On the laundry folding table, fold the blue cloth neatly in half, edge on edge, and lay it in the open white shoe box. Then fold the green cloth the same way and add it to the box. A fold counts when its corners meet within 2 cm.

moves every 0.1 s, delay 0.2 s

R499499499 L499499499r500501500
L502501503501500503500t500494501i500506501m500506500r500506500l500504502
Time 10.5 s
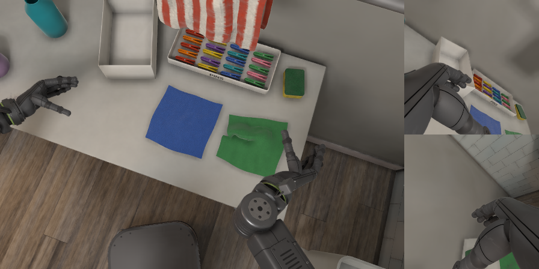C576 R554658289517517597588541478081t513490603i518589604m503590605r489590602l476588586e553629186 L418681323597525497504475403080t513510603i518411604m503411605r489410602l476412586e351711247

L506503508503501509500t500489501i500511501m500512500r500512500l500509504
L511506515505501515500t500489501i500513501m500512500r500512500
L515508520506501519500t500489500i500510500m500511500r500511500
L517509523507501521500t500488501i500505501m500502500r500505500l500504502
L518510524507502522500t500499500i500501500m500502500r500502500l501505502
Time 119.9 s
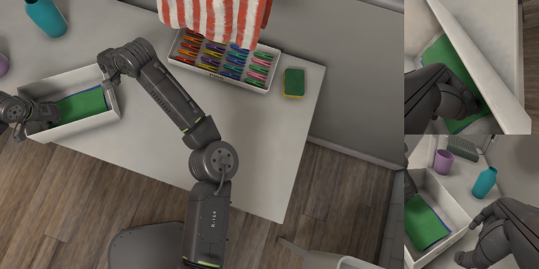C576 R437697343481597482432500573025t513513604i513565605m505536562r492534556l482532550e507678280 L380739322466594492414465462000t510465604i514460605m505462553r492464547l482465543e344676252

hold
L500500499
L500494499
L500488499
L500482499
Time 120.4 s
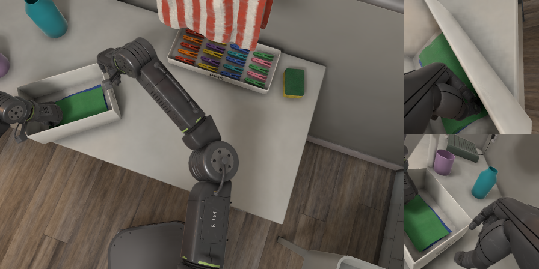C576 R437697343481597482432500573025t513513604i513565605m505536562r492534556l482532550e507678280 L380741322466594492414465462000t509465604i514460605m505462553r492464547l482465543e344676252

L501477499
L500469499
L500464500
L500470500t504494498i501503499m500500501r500500501l500500501
L500482500t503498499i501499500m500501503r500501503l501501502
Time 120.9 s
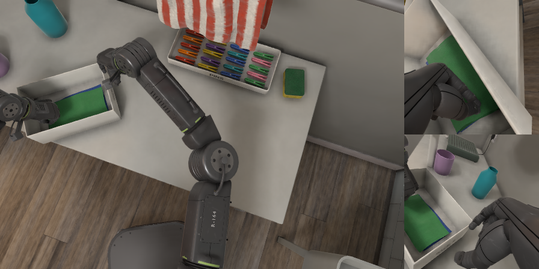C576 R437697343481597482432500573025t513513604i513565605m505536562r492534556l482532550e507678280 L380734322466594493414465462000t509465604i514460605m505462553r492464547l482465543e344674251

Lm500501505r500501505l501502504
Lt502495498i501504498r500501504
Lt501495498
hold
L500494499t501499499i501501500
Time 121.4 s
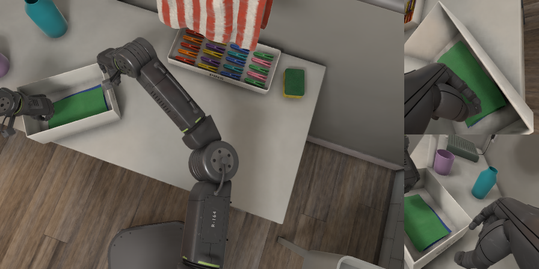C576 R437697344481597482432500573025t513513604i513565605m505536562r492534556l482532550e507678280 L380727322466594492414465462000t512466604i515457605m505463557r492465551l482467546e344671251

L500486499t500511501i499488502m500500502r500500501l500500501
L498477500t501525501i499474502m500500504r500500502
L494470501501500499500t500528500i497471500m500500504l500500501e502487501
L491471501503501495500r500500502l500500501e497487497
L490477500506502489500t500510499l500500501
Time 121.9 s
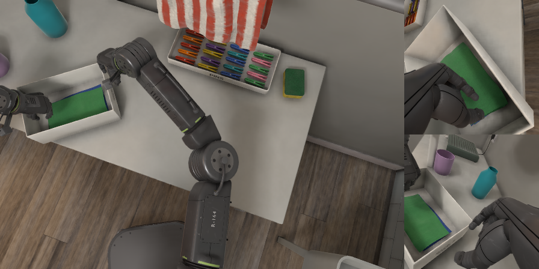C576 R437697344481597482432500573025t513513604i513565605m505536562r492534556l482532550e507678280 L380722322466594493414465462014t512480605i515441607m505463560r492465553l482467547e344670251

L489484499509502484500l500500501
L488488499511502481500r500501501l500500501
L487490499512503480500t501500500i500501499l500500501
L486491499512503479500
L486492499512503479500i500501500
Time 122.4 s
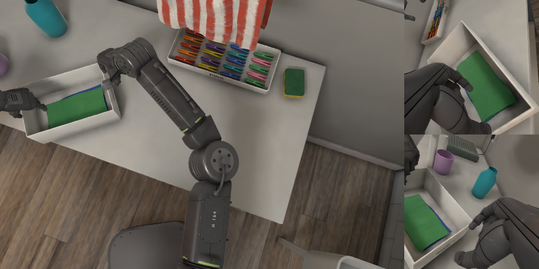C576 R437697343481597482432500573025t513513604i513565605m505536562r492534556l482532550e507678280 L376714323482598502409484462037t512494604i513426606m505463562r492466555l482467549e338668246

L485492499512503479500l500500501
L484492499512503479500
L483493499512502479500
L484493499511502480500
L485494499511502480500
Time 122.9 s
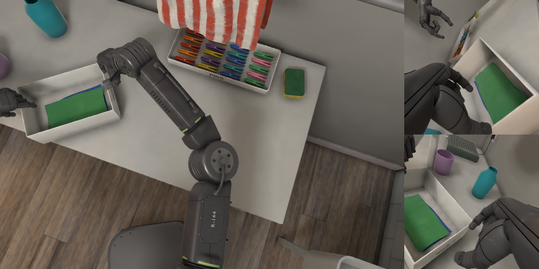C576 R437697343481597482432500573025t513513604i513565605m505536562r492534556l482532550e507678280 L371711324512598518408517466036t513494604i513428606m505463562r492466555l482467550e330676238

L488495500509502484500
Le500509498
L497498499
hold
L501499498501500500500
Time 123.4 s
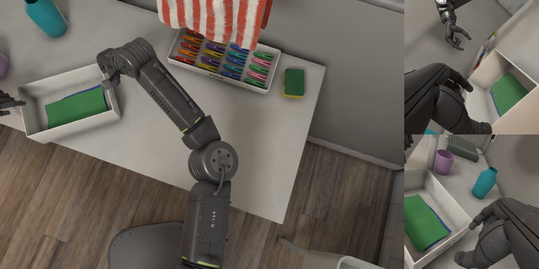C576 R437697343481597482432500573025t513513604i513565605m505536562r492534556l482532550e507678280 L366709325533590529413541471036t513494604i513428606m505463562r492466555l482467550e328683234

L501499499
hold
L501499499500500500500
Lt500502501i500497500m500500504r500500501
Lt500507501i502492501m499499518r500502511l501502504
Lt500512500i504489500m498482535r498491533l501501521
Lt500513498i504489499m498454538r497461546l498479539
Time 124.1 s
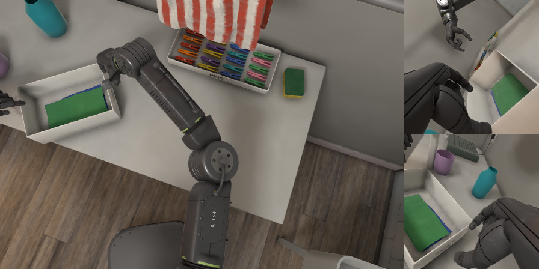C576 R437697343481597482432500573025t513513604i513565605m505536562r492534556l482532550e507678280 L366709325534589529414542472036t513495604i513427606m505463563r492466555l482467550e327683234

Lt500510498i503491498m499454526r496446535l494454535
Lm500465509r499452515l494449517
Lm500483500
Lm500492499r501490498l499483494
Ll500492496
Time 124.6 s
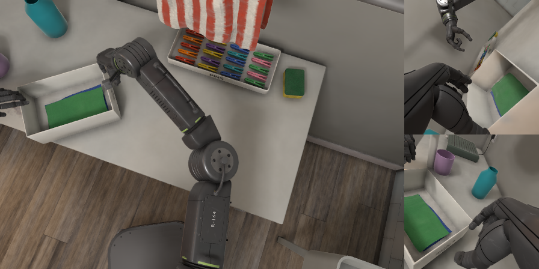C576 R437697343481597482432500573025t513513604i513565605m505536562r492534556l482532550e507678280 L366709325534589529414542472080t513510603i517412605m503419606r488420604l478430593e327683234

hold
R502500498t500498500i500502500 Lt500492501i500503501m500503500r500503500l500503502
R509501495501502501500t500493500i500507500 L501501499t500487501i500508501m500509500r500509500l500509504
R519502490502504503500t500493500 L501504499t500485501i500512501m500512500r500513500l500509504
R534504484503508506500 L501508499t500494500i500512500m500512500r500512500l500508503
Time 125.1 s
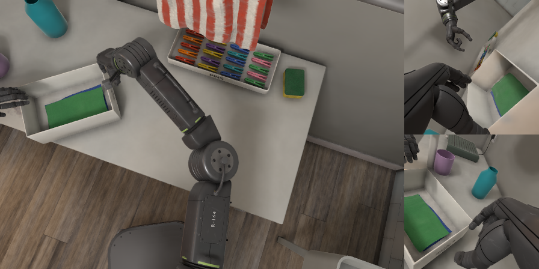C576 R437697343481597482432500573025t513513604i513566605m505536562r492534556l482532550e507678280 L366709325534589529414542472080t513509603i517412604m503411605r489411602l477413586e327683234

R546506478504511508500 L502510499t500495500i500504500m500505500r500506500
R555507474504513510500 L502512499i500504500m500505500r500504500
R560508471505514510500 L502512499t500493500i500501500m500501500
R561508470505514510500 L501512498t500487500i500505500m500502500
R562509469505514510500 L501512498t500499500i500499500
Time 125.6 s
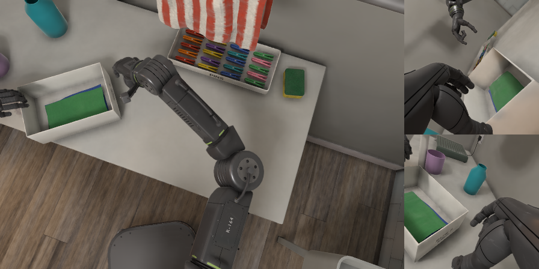C576 R449699338472596489441492580035t512507605i513572605m505536562r492534556l482532550e525684274 L366712325534589529414542472058t513495604i517424606m503425605r489425602l477425591e328684234

R562509469504514511500e564505445 L500511499t500504500i500501500m500502500
R562509469504515511500e560498440 L500511499t500507500m500501500e502502503
R562509470504515511500 L500510499
R561509470505515511500 L500510499
R561509469505515510500 L500510499
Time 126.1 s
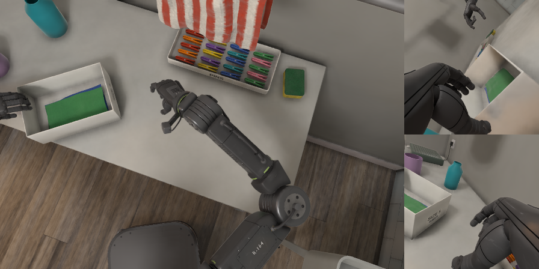C576 R472702327458591503460478589035t512506605i513572605m505536562r492534556l482532550e552689254 L366717325534589529414542472053t513493604i517427606m503427605r489426602l477425591e328687234

R560509469505514510500 L501510499
R558509470505514510500 L501510499
R555508472504513510500 L500510499
R545507477504511508500 L500509499
R534505482503508506500 L499507499
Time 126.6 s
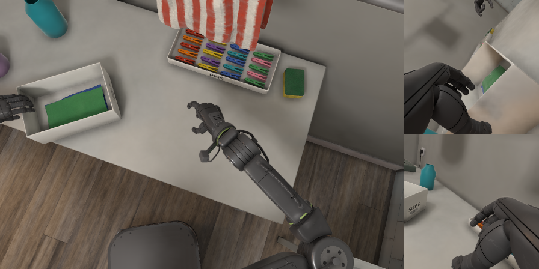C576 R496706315448583520483467593035t512506605i513572605m505536562r492534556l482532550e569679225 L367722325534589529414542472054t513494604i517427606m503427605r489426602l477425591e328688234

R520503489 L499505499
hold
R503500497
hold
hold
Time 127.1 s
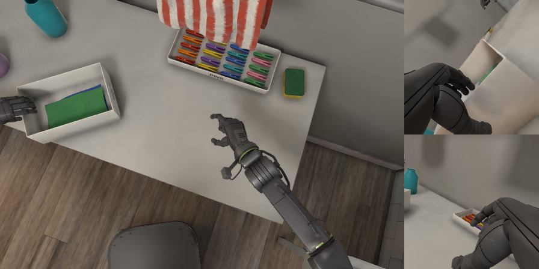C576 R509708309444578529496462593035t512506605i513572605m505536562r492534556l482532550e571669211 L366725325534589529414542472054t513494604i517427606m503427605r489426602l477425591e329689234

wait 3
R499499499 L499499499
R498499499
hold
hold
R500500499
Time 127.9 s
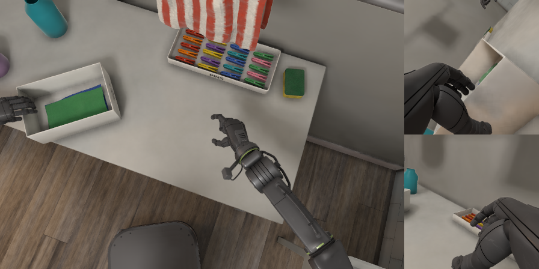C576 R509708309444578529496462593035t512506605i513572605m505536562r492534556l482532550e571668211 L366725325534589529414542472054t513494604i517427606m503427605r489426602l477425591e329689234

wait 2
Lt500495500i500504500m500505500r500505500l500506500
hold
Lt500495500i500504500m500505500r500505500l500506500
Lt500495500i500504500m500505500r500505500l500506500
Lt500496500i500505500m500505500r500505500l500506500
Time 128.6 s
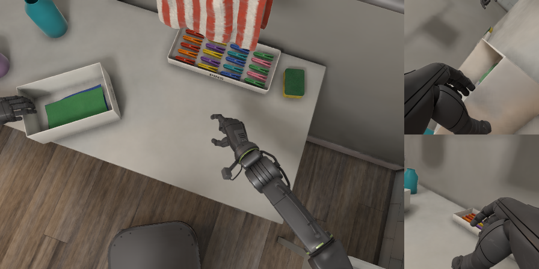C576 R509708309444578529496462593035t512506605i513572605m505536562r492534556l482532550e571669211 L366725325534589529414542472048t513491605i517430606m503430605r489430602l477430592e329689234

Lt500496500i500505500m500505500r500505500l500506500
Lt500496500i500505500m500505500r500505500l500506500
Lt500496500i500506500m500505500r500505500l500506500
Lt500496500i500506500m500505500r500505500l500505500
Lt500496500i500506500m500505500r500505500l500505500
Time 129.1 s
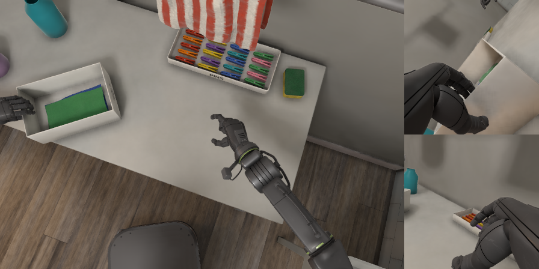C576 R509708309444578529496462593035t512506605i513572605m505536562r492534556l482532550e571668211 L366725325534589529414542472034t513485605i517437606m503438605r489438602l476439592e329689234

Lt500496500i500506500m500505500r500505500l500505500
Lt500495500i500506500m500505500r500505500l501505500
Lt500495500i500506500m500505500r500505500l501505500
Lt500495500i500506500m500505500r500505500l500505500
Lt500495500i500506500m500505500r500505500l500505500
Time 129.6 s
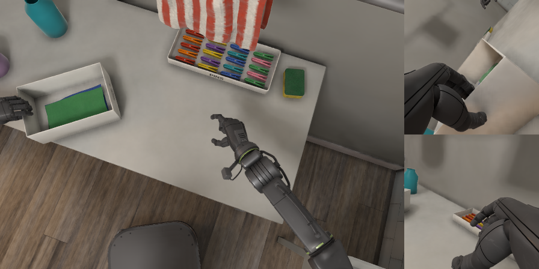C576 R509708309444578529496462593035t512506605i513572605m505536562r492534556l482532550e571668211 L366725325534589529414542472020t513479605i517446606m504446605r489445602l477447592e329689234

Lt500495500i500506500m500505500r500505500l500505500
Lt500495500i500507500m500505500r500505500l500501500
Lt500499500m500505500r500505500l500499500
Lm500505500r500505500
Lt500494498i500504498m500501499r500507500l501501500
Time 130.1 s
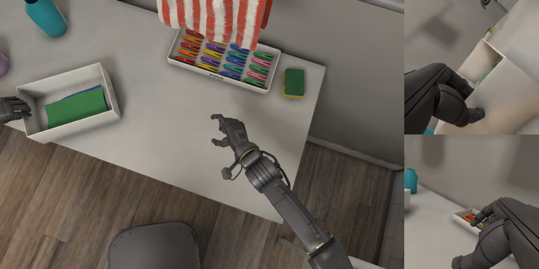C576 R509708309444578529496462593035t512506605i513572605m505536562r492534556l482532550e571668211 L366725325534589529414542472006t513473605i517455606m504453605r489453602l476451592e329689234

Lt501485495i500508496m500501498r500506500
Lt502478492i499511495m500502497r501503499
Lt502478491m500503498r501505498l500502499
Lt502479492i499508497r501506497
Lt502481492i500509496r501506497
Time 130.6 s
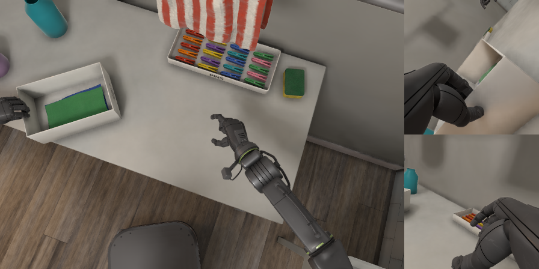C576 R509708309444578529496462593035t512506605i513572605m505536562r492534556l482532550e571669211 L366725325534590529413542472000t513470604i517459605m503457603r489457603l477451592e329689234

Li500510496
hold
hold
hold
hold
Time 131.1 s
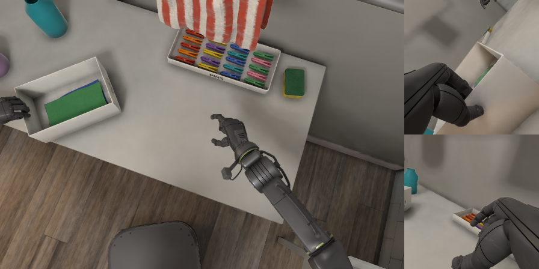C576 R509708309444578529496462593035t512506605i513572605m505536562r492534556l482532550e571668211 L366725325533590529413541472000t513470604i517458605m503457603r489458602l477453591e329689234

L504496498500497499500
L508494498500494499500
L517494498500487500500
L525496498500481500500
L531497498501477500500
L535497498501476499500e492483491
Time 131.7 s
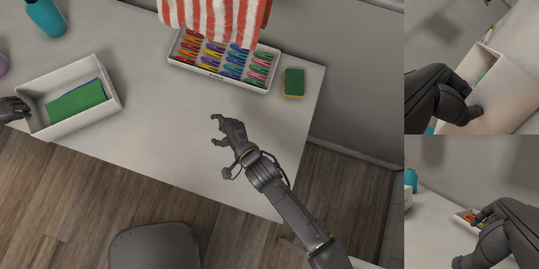C576 R509708309444578529496463593035t512506605i513572605m505536562r492534556l482532550e571668211 L368724325532590531415541467000t513470604i517458605m503457603r489458602l477453591e327688232

L536497500502477499500e496473499
L536498503502478499500
L534498502501482499500e507460514
Re500501502 L530497502501485498500e507485512
L526497501501487498500e506507508
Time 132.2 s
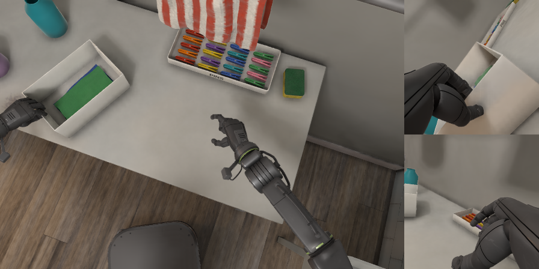C576 R509708309444578529496463593035t512506605i513572605m505536562r492534556l482532550e571669211 L381724325519590539429540442000t513470604i517458605m503457603r489458602l477453591e325680230

L522498502501487498500e505520507
L524498505502485499500e508526510
L530498509502481499500e516530519
L537498513502478500500
L542497516502477499500
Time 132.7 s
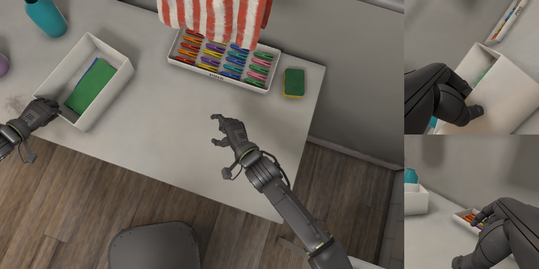C576 R509708309444578529496462593035t512506605i513572605m505536562r492534556l482532550e571669211 L391724326512590541442540429000t513470604i517458605m503457603r489458602l477453591e327679234

L544496518502477499500
L545497519502477499500
L545497520502477500500
L544498522502479500500
L543499524501481500500e559507536
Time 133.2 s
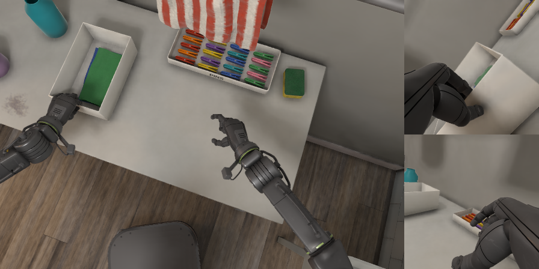C576 R509708309444578529496463593035t512506605i513572605m505536562r492534556l482532550e571669211 L407723333499590544465541416000t513470604i517458605m503457603r489458602l477453591e340690246

L541499525501483500500e560503532
L540499526501484501500t501482493r501505497e562500528
L539499527501485501500e565500524
L537499526501486501500e564498519
L532499524501489500500
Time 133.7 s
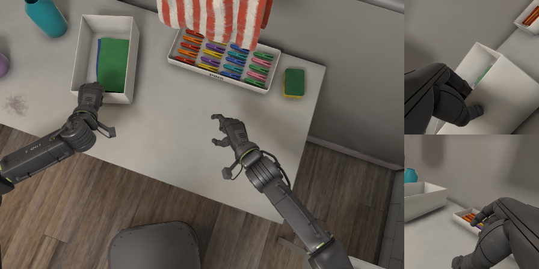C576 R509708309444578529496463593035t512506605i513572605m505536562r492534556l482532550e571669211 L424723342488590543488541410000t513470604i517458605m503457603r489458602l477453591e363693260

L523499518501492500500
L513499510501495500500
hold
hold
hold
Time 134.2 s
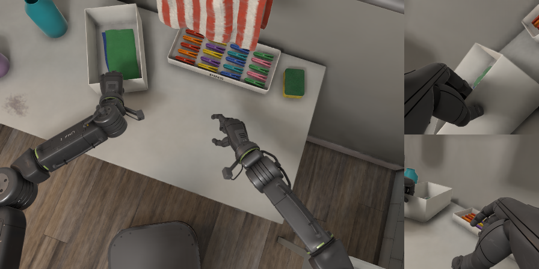C576 R509708309444578529496463593035t512506605i513572605m505536562r492534556l482532550e571669211 L436724351482590540502541409000t513470604i517458605m503458603r489459602l477453591e383693265

L499498499
hold
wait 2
L498498500
hold
hold
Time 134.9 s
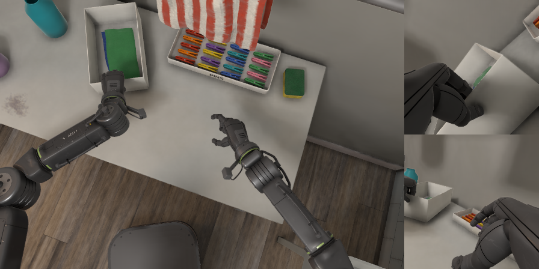C576 R509708309444578529496463593035t512506605i513572605m505536562r492534556l482532550e571669211 L437723351482590540502542409000t513470604i517458605m503458603r489459602l477453591e384692265

hold
L503499504502503500500
L507499510502507500500
L510499516501510500500
L511499519501511500500
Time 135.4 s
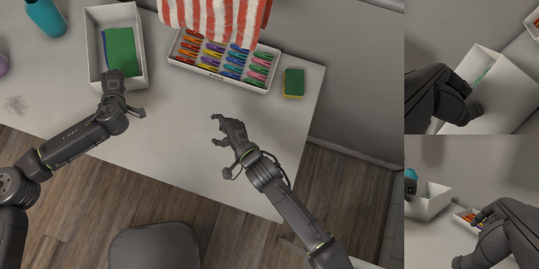C576 R509708309444578529496462593035t512506605i513572605m505536562r492534556l482532550e571669211 L437723352482589541501542409000t513470604i517458605m503458603r490459602l477453591e384692265

L509501515501509500500
L506503510501506500500
L503503504
Lt500482493i499509496m500503499r501504498
L500500499501501500500
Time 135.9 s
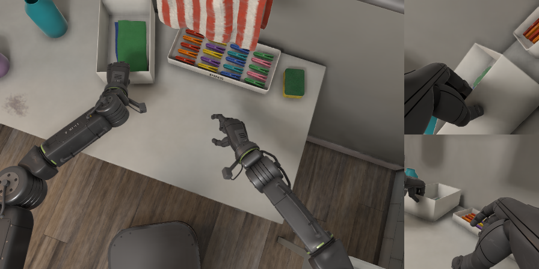C576 R509708309444578529496463593035t512506605i513572605m505536562r492534556l482532550e571669211 L441724359487589543490542410000t513470604i517458605m503458603r489459602l477453591e389692266

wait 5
L499499498
hold
hold
L499500499500500500500t500486495i500507497r500503498
Lt500495498i500502499m500501499r500501499
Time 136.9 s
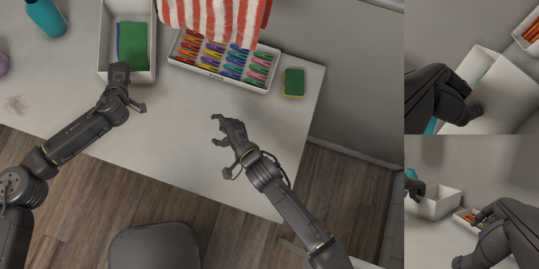C576 R509708309444578529496463593035t512506605i513572605m505536562r492534556l482532550e571669211 L441725359487589543489542410000t513470604i517458605m503458603r490459602l477453591e389692266

Lt500501500i500499500m500499500r500499500l500499500
L499499498t500502500i500499500m500499500r500499500l500498500
L499499498t500502500i500499500m500498500r500498500l500497500
Lt500503500i500498500m500498500r500498500l500497500
Lt500505500i499493500m500492500r500495500l500494500
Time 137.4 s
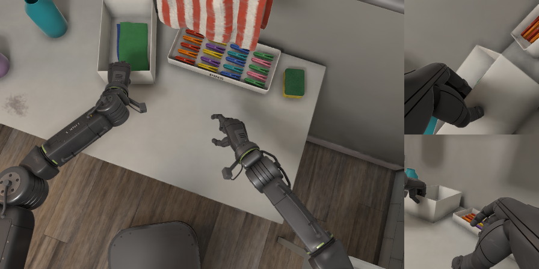C576 R509708309444578529496463593035t512506605i513572605m505536562r492534556l482532550e571669211 L441725359487589543489542410003t513472604i517456605m503456604r489457602l477452591e389692266

Lt500510500i500485499m500487501r501488500l500491501
Lt500514500i500482500m500484501r501484500l498486501
Li501485500m500485501l500489500
Lt500506501r500490500l500491500
Lt500502500r499493500
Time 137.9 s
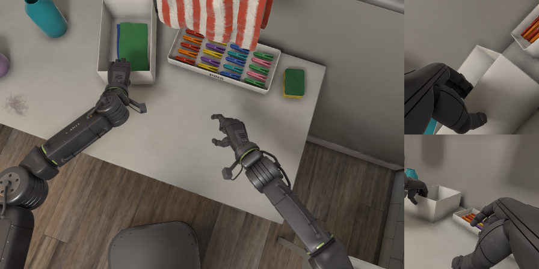C576 R509708309444578529496462593035t512506605i513572605m505536562r492534556l482532550e571669211 L441725359487589543489542410029t513483604i517440605m503442605r490443602l476439592e389692266

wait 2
Lr500499500
hold
L499498499
L499490499
L499481498
L499471498
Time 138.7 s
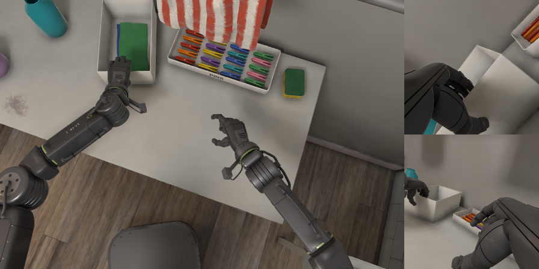C576 R509708309444578529496462593035t512506605i513572605m505536562r492534556l482532550e571669211 L441725359487589543489542410039t513487604i517435605m503434605r489434602l477433592e389692266

L498466497e497482503
L495463494e491481502
L490465489500500499500e483483501
L483470481500500493500
L475477473500500486500
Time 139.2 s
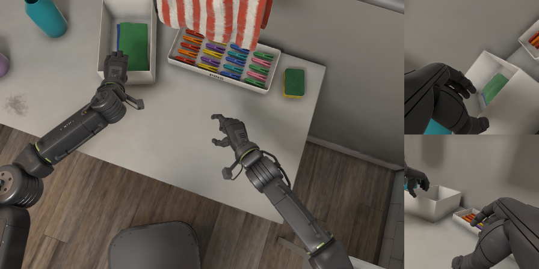C576 R509708309444578529496462593035t512506605i513572605m505536562r492534556l482532550e571669211 L441715359487589543489542410039t513487604i517435605m503434605r489434602l477433592e388687266

L466483464500501481500
L459486457501501478500
L454488452501501477500e428517470
L453489450501501477500e430516464
L454490450500501477500e434514459
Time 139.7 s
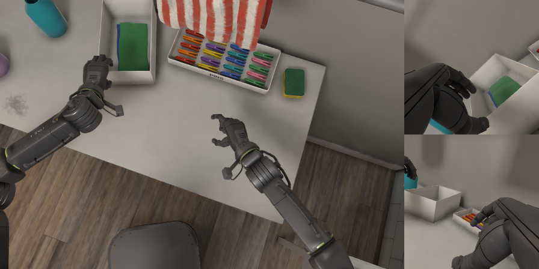C576 R509708309444578529496463593035t512506605i513572605m505536562r492534556l482532550e571669211 L432706349503590543496544410039t513487604i517435605m503434605r489434602l477433592e368688263

R499499499 L456491452500501478500e441513456
L463493459499500481500
L472495469500500486500
L483497480499500491500
hold
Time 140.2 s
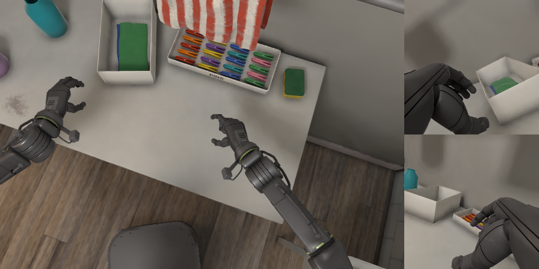C576 R509708309444578529496462593035t512506605i513572605m505536562r492534556l482532550e571669211 L415702330530585544509544410039t513487604i517435605m503434605r489434602l477433592e343693248

hold
L498500498
hold
hold
hold
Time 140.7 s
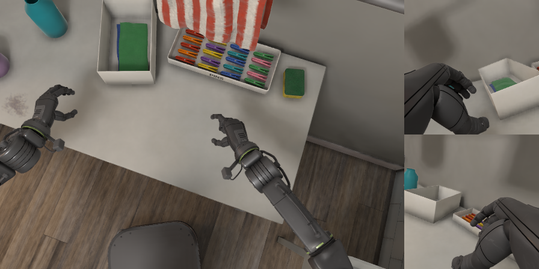C576 R509708309444578529496462593035t512506605i513572605m505536562r492534556l482532550e571669211 L411701326536583543512542410039t513487604i517435605m503434605r489434602l477433592e337694243

hold
hold
hold
hold
hold
